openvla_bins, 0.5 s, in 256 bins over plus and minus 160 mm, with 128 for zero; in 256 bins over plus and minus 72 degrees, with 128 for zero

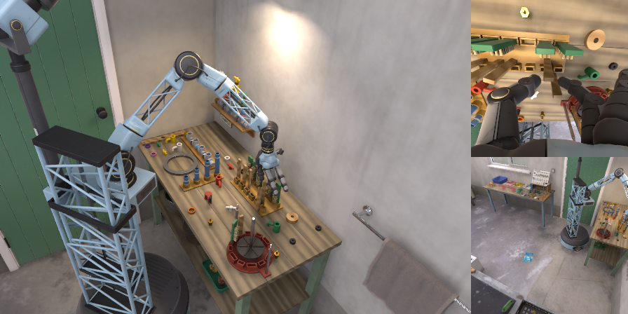R 151 116 1728, -1 83 56, 53 48 -70, 32, tips 0 -29 176, 30 124 157, 0 26 178, -30 125 157. Base. Camera 1291, 5 -80 -59

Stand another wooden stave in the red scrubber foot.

127 138 135 128 128 128 36 128 133 128 128 128 128 128 124 128 128 128 128 128 128 128
